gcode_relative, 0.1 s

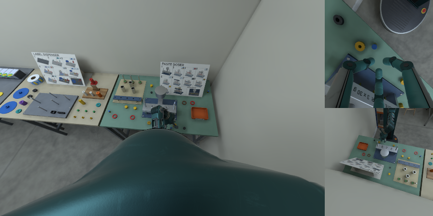R 402 -86 54, 0 1 -100, -1 100 1, 24, tips 0 -20 152, 17 10 153, -17 10 153. Base. Camera 95 -8 873, 49 -6 -87, -12 -99 0

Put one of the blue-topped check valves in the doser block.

G91 G1 X-7.1 Y-7.9 Z-1.3 A-0.1 B0.0 C-1.4 S24.1
